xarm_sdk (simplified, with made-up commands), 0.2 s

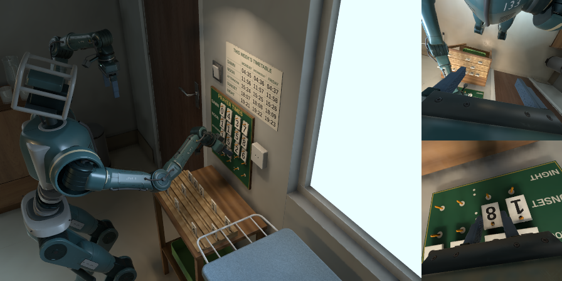R 739 -120 891, 71 -2 -70, 3 100 0, 39. L 284 46 1265, 0 0 -100, 0 100 0, 110. Camera -58 -1370 1930, 41 73 -55, 86 -50 -2
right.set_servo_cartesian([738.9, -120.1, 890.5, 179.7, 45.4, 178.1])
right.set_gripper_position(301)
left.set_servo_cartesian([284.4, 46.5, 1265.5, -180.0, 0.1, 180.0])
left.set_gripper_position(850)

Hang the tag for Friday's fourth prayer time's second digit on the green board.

right.set_servo_cartesian([739.9, -120.4, 890.6, 179.8, 45.5, 177.9])
right.set_gripper_position(417)
left.set_servo_cartesian([284.6, 46.5, 1265.4, -179.9, 0.0, 180.0])
